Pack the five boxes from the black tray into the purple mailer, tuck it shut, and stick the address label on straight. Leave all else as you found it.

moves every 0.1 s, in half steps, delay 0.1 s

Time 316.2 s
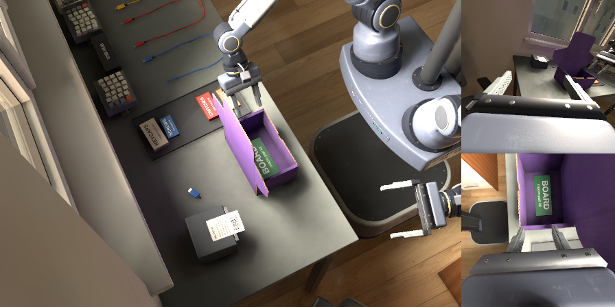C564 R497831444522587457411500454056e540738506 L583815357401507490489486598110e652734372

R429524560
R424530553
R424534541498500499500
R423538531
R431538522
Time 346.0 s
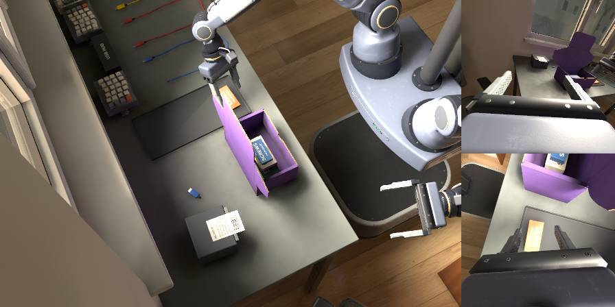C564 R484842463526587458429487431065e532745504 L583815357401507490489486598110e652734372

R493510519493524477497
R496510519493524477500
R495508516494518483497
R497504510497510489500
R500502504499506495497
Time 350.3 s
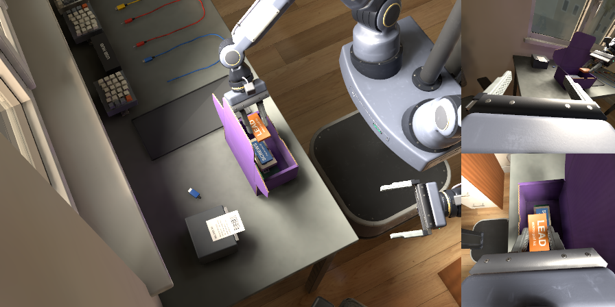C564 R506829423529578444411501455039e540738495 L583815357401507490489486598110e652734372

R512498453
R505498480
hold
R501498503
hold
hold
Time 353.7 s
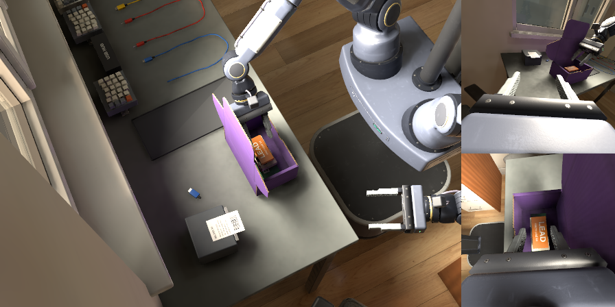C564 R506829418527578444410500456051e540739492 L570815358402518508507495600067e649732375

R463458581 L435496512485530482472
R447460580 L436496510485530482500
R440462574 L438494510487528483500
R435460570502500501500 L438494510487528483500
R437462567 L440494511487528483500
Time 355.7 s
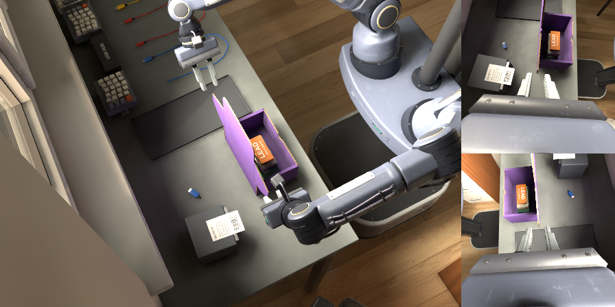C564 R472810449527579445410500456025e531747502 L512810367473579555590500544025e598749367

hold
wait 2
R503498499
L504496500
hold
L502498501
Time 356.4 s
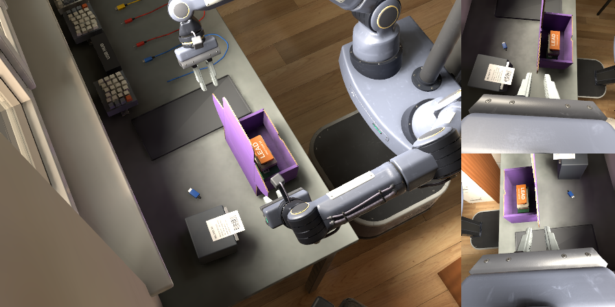C564 R472810449527579445410500456025e531747502 L512810367473579555590500544025e598749367

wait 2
R504508493500500500496 L498508508502500501496
R508520486 L492520516
R512530479 L488530523
R514536476500502500496 L488536528
R515538474 L487538530500500500496
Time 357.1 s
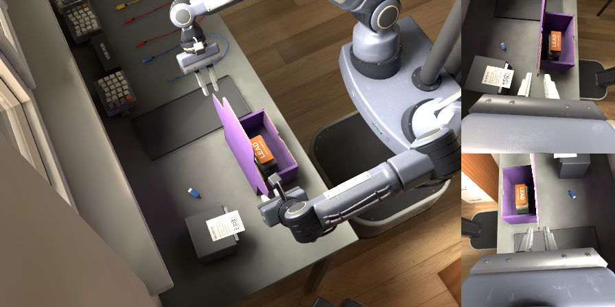C564 R473814446527579445410500456021e530747500 L510814370473579556590500544021e597750367

R514534476500500500496 L489534526
R511528481 L492528521500500500496
R508518486500500500496 L496516514
L500506507500500500497
hold
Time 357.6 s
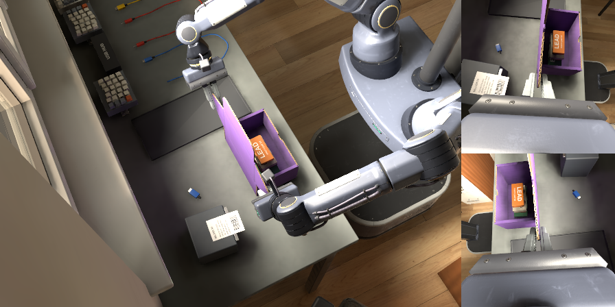C564 R476823440527579445410501457008e530748498 L507823376473578556590500544013e594752367

R502498501499500502497 L502498501499500502497
hold
L502498501500500500497
R505498503500506500500e504494493 L503498502500494500500
R508498502500514500497 L507500504500486500500
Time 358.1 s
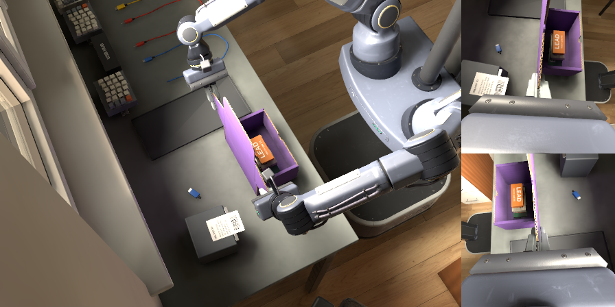C564 R476823440526579444410500457003e530748498 L507823376473579556590500544003e594752367

R512498503500522500500 L512498507500478500506
R516500505500530500500 L513498510500470500500
R519498504500536500506 L514500511500464500500
R519498504500538500500 L513498513501462498500
R518498501500536500500 L513498513499464497500
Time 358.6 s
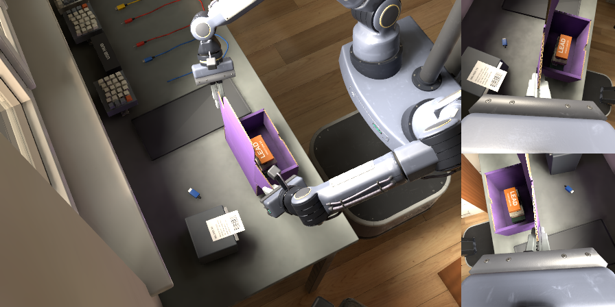C564 R479823441512579439402500479002e537740500 L510823378460578548577500564002e602744370

R516498500500536500500 L512498514499464497500
R517498499500536500500 L512500514498464499500
R517498499500538500500 L510500515498464499500
R518498497500536500500 L509498517500464500500
R516498496500536500500 L507498516500464500500
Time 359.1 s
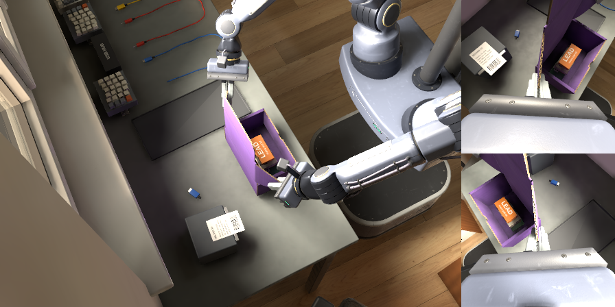C564 R484823441491579439401500515003e548732504 L513823381447578531551500586003e609735376

R517498494500536500500 L506498517500464500500
R517498494500536500500 L506498517501464498500
R516498493500536500500 L503498518500464500500
R514498492500536500500 L503500518500464500500
R515498490500536500500 L501500517501464498500
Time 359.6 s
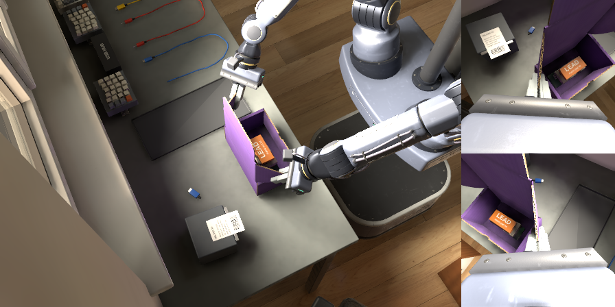C564 R488823440470579446412500548003e557727502 L514823385439579511517500599003e611729388

R515500490500536500500 L500500519501464498500
R513500489500534500500 L500502519501464498500
R512500488501536498500 L499502518501464498500
R511500486501536498500 L497502517499464497500e468506623
R511502486500536500500 L497502517498464499500e467518637
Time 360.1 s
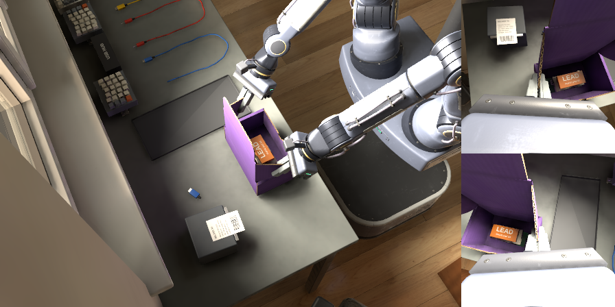C564 R491823437453579459435500576003e570724489 L514823389439579489482499598003e607725411

R510502487500536500500 L495502516500466500500e470526629
R509502489499532502500 L496502514499474502500
R510506492496524511500 L500506512496482511500
R511512497490514520500 L504510509490488520500
R511518504488504523500 L508516507490496524500
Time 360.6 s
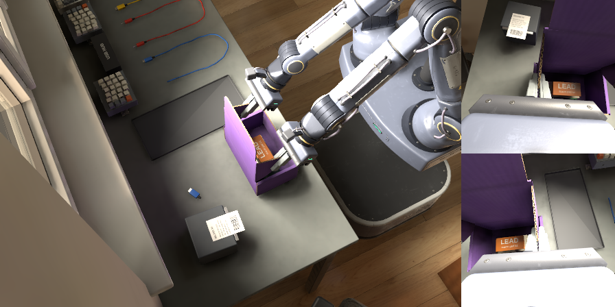C564 R494824434440575474461500592003e586729468 L513824393441576471455499590003e601730439

R511520509488500528500 L511518504488500528500e495484411
R511520509489496531500e402500558 L512520503485504529500e483490388
R508518507489494531500e414516528 L512518500485506529500e470506403
R506514506491496523500e440520504 L509512501488506523500e467516443
R505508503494498515500e463516492 L506508501494504515500e474514470
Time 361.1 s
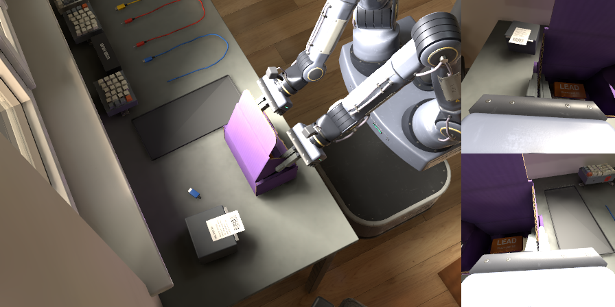C564 R496828435422552465460501591003e565728482 L516828394423553463456500590003e598729420

R503504502498498508500 L503502502498502508500e484508484
hold
R502500501
L502498501
R502500501500500500520
hold
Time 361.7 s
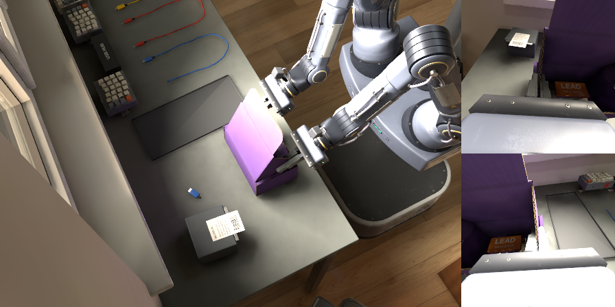C564 R497830436419545462458501591003e560730481 L516829394419546463458500591003e594730417

hold
hold
hold
R506498506
R512498512e495498513
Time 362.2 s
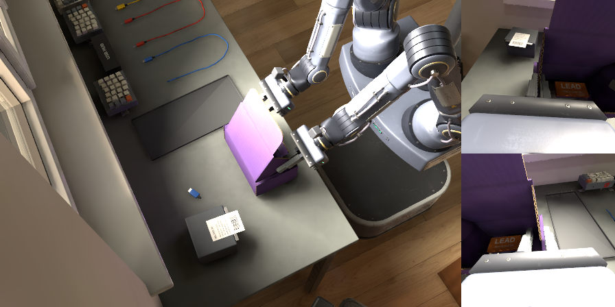C564 R497830436419546462458501591023e560730481 L516829394420546463458500591003e595730416

R533498522e501494517
R554498530502500501500e513490517
R552492531506494501500e520484526
R532484528513488501500
R510474527522482502500
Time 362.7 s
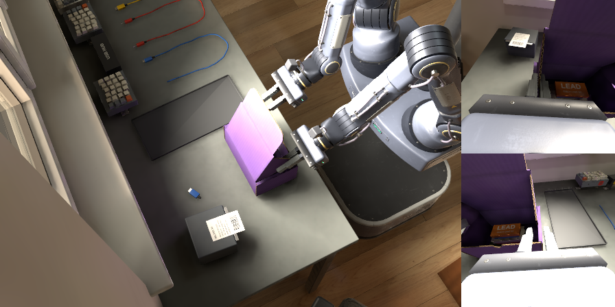C564 R507829442420546461455498589023e563728486 L517829394419546463458500591003e595730416

R496468523527476502500
R488468523527474502500
R487466522527474502500
R488466521530476501500
R488466521530476501500
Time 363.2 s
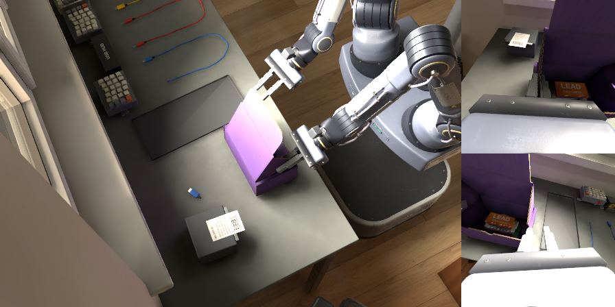C564 R504820449429555457437476574023e570722506 L516829394420546463458500591003e595730416

R487468522528474503500
R487466522528474503500
R488468516527476502500
R488466509527476502524
R481464500528478503500
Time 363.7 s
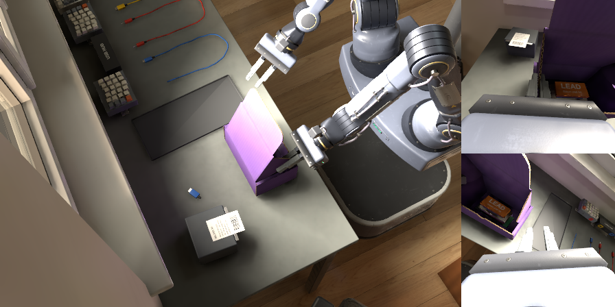C564 R501812454438566457423459548023e580720516 L516829394420546463458500591003e595730416

R479460492528478503500e545498420
R476458481531478502500e529504420
R472456469532478501500
R467456457532478501500
R467456450531478500500
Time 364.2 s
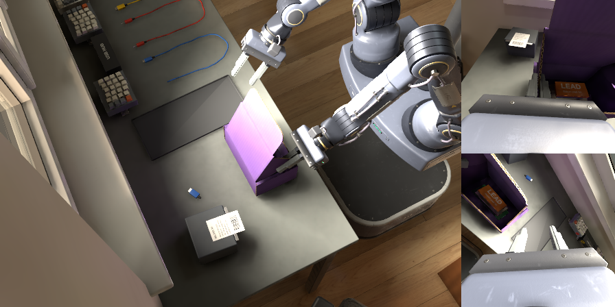C564 R493801449446576465416448517047e591720494 L516829394420546463458500591003e595730416

R468454444530478501500
R473456440530478501500
R489464437527476502500
R510474436525474501500
R532488442521472501500
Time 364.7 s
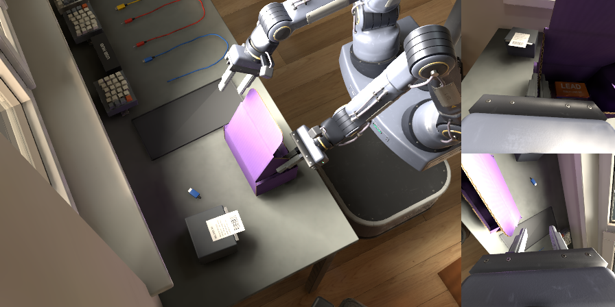C564 R487790432451584476417447483047e588726475 L516829394419546463458500591003e595730417

R547498449518472501500
R553510469511480502500
R551522496504492500500
R542536511
R530548513500498500500
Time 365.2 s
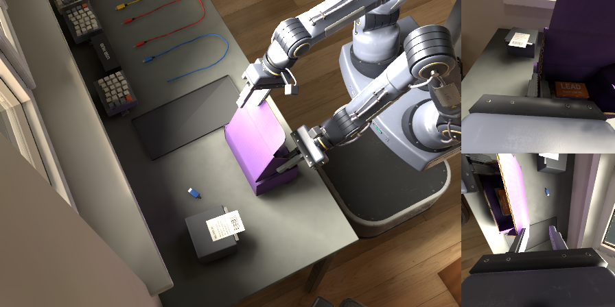C564 R499793424455586478422450463046e593727472 L517829394419546463458500591003e595730416

R518558509
R507562504499500502500
R497560501
R491554499
R491544499499502502500
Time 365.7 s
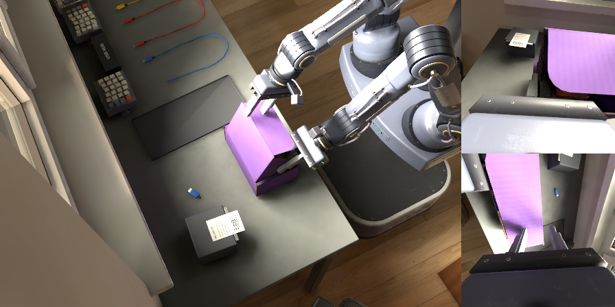C564 R502807425454586478423449462046e594727471 L517830394419546463458500591003e594730416

R496538500
R499526502
R499512502
hold
hold
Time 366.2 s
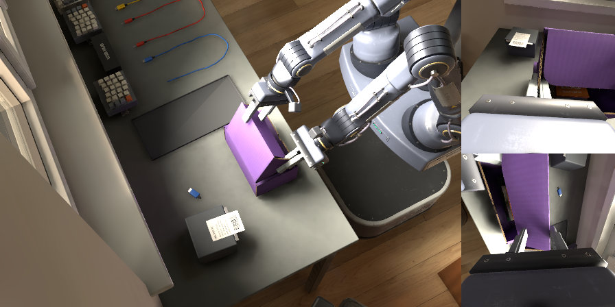C564 R501814425454586478423449463046e592729468 L517830394420546463458500591003e595730417

L501498503501500503520
hold
hold
hold
hold
hold
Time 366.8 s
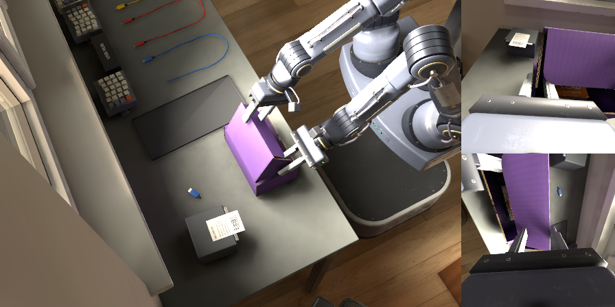C564 R501814425454586478423449463047e592729468 L517829394419546463458499591023e594730417

L504498500
L509500501
L521500503e509496482
L545500515e517492468
R501502503 L559498519503500499500e525490459
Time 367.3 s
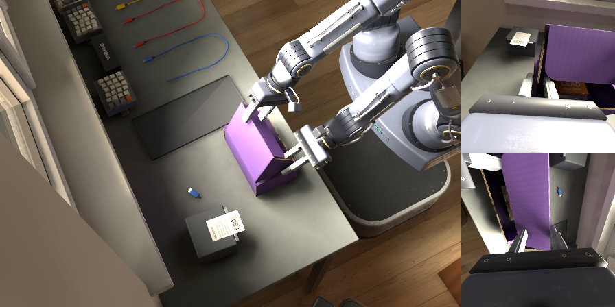C564 R501814425454586478423449463047e592729468 L520830395419545463458499591023e595730415

R502506504499500502500 L558494512511500502500e533488448
R507514504497500505500 L547490495520500505500e543490432
R512526507494500510500 L536488479530500509500e557494413
R515532509495500513500 L525486470532502510500e564498408
R514530508495502513500 L519486472528502507500e563504419
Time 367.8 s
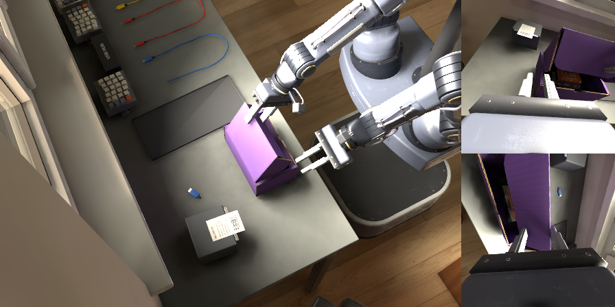C564 R503817425449583475426444464047e593729469 L533828394417548471458481589023e606727398

R510524506493502512500 L513486478525500505500e557508427
R509524508493500512500 L512488479522500506500e559516428
R508524507496500511500 L514490480520500505500e560522431
R508522507495500513500 L514490480520500505500e561524436
R508522507493500512500 L514488480520500505500e563526442
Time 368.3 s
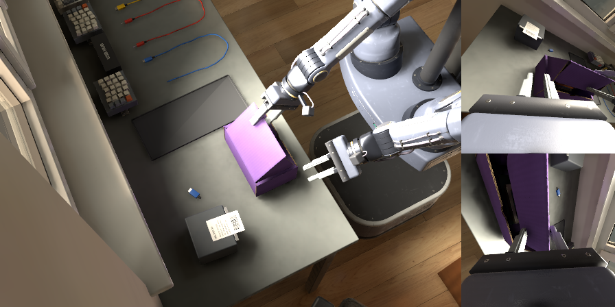C564 R506824427440574471433433468047e594728469 L536824387414548482460460582023e623731377

R509522508493500512500 L512490484519500507500e559528449
R511520509492502516500 L509490485516500505500e552528459
R509516508494502515500 L507492488511500504500e542522469
R506506506 L506494494505500503500e520510486
Le506504494
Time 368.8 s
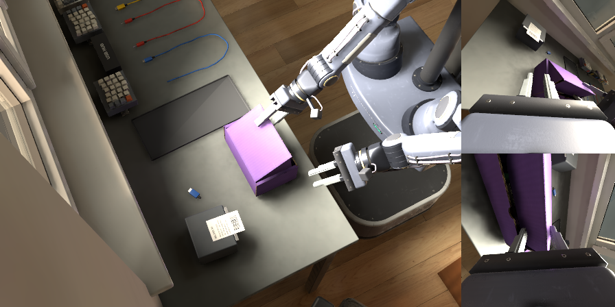C564 R508828428431564467442423472048e592729468 L539822383412546489463447576023e637737365

hold
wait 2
L501498503
L500498504
hold
hold
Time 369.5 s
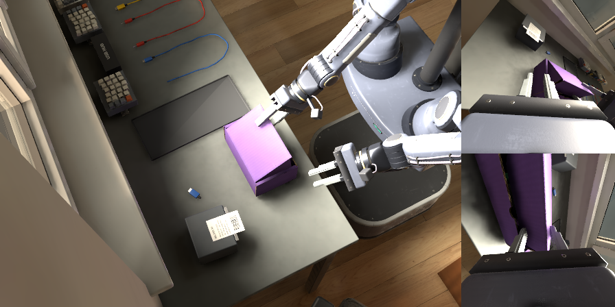C564 R508828428431565467442424472047e592729468 L539822383412546489463446576023e638738365

R504494505502500497500 L492502498504500500500
R508488507503500490500 L484504492512500503500e501528468
R514490508508500484500 L471508485520500505500e504554442
R517500510511500478500 L462510477527500509500e508576428
R521522512513500475500 L454512472532500510500e512596421
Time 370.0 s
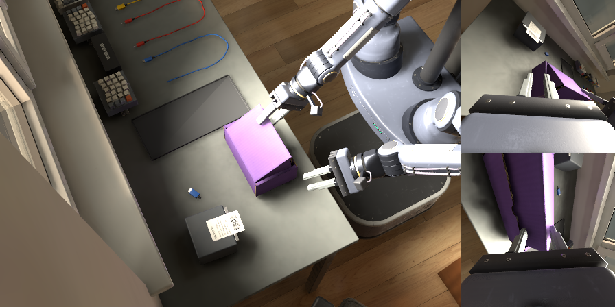C564 R510827429437572470435431469047e595728470 L534824381411545495464437569023e638744358

R519540511512500477500 L454512472532500510500e514606427
R517546510510500480500 L454512472533500511500e514614434
R511542509506500485500 L454512472534500509500e509616445
R506534506 L454512472532500510500e505612456
R504526505502500497500 L453510474532500510500e500612465
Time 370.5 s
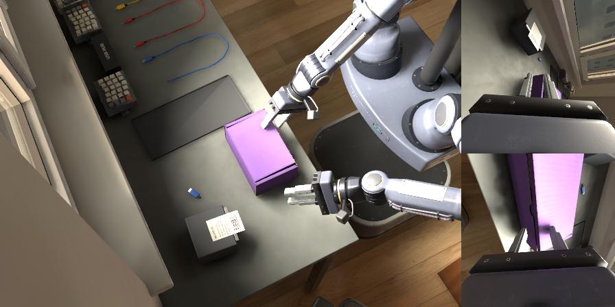C564 R514837431451584477424446464047e591729468 L521828372407536507471416545023e641772340

R502514504 L454510475532502510500
R502502504 L454510472533500511500
R502482504 L454512472532500510500
R502458504499500497460 L454510472534500509500
R500442500498498496460 L456510472533500508500
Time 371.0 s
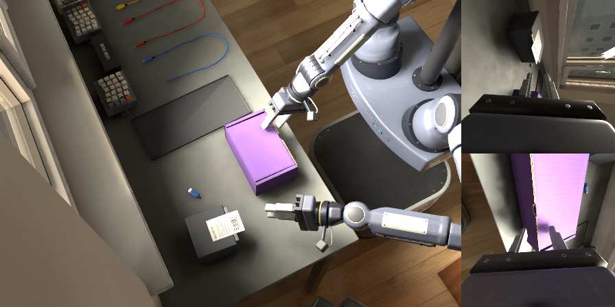C564 R514836431452585477424447463047e590730467 L508831364405524517479404517023e638798334

R496444500498498492460 L459508475530500509500
R485462498493496484500 L469506482522500506500
R479478497488494477466 L479504488516500505500
R474490496486494473500 L490500497
R474494494483494469500 Le493500500
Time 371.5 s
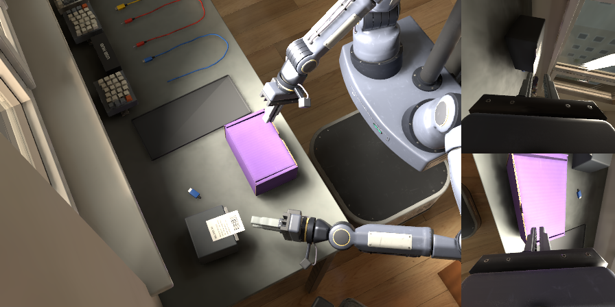C564 R511826430466589470418456464000e587725477 L499834358403514522485401495023e632811334

R472496493483492469500
R471494494483492469500 L501498503
R471492494484492467500
R474494494483492466500
R474494494482492468500
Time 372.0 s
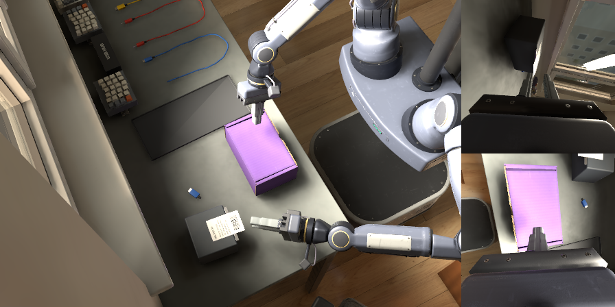C564 R503825428495589456410477463000e565728484 L499833358403514522485401495023e632811334

R473494495483492469500
R473492495483492469500
R475492495485492470500
R481494496487494478500
R488496500492496486500
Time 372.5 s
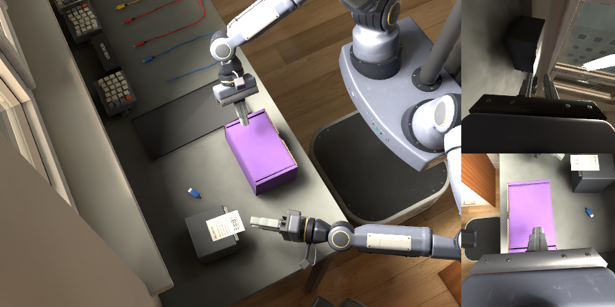C564 R495823426524579444409497458000e547737484 L499834358403514522485401495023e632811334

hold
R499498502498500499500
R502498501
hold
L501498503500500500497
L495502504
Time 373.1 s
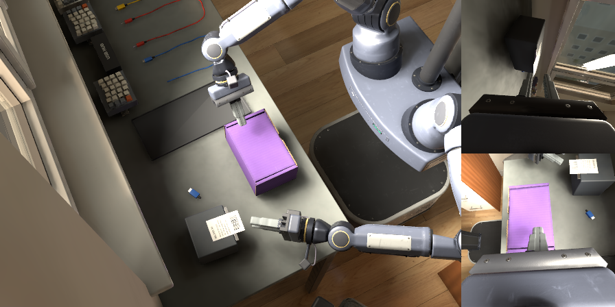C564 R494823426528576442410500457000e542740484 L499833358403514522485401495023e632811334

L488506504500498500500
L478510506
L472512509500498500497
L469512509
L472508509499500502497
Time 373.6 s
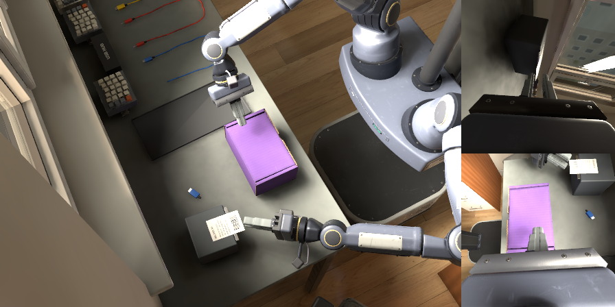C564 R494823426528576442410500457000e543740484 L493836359403514521485401495017e627814335

L479502508
L487500506500500500497
L493500503
hold
L502498501
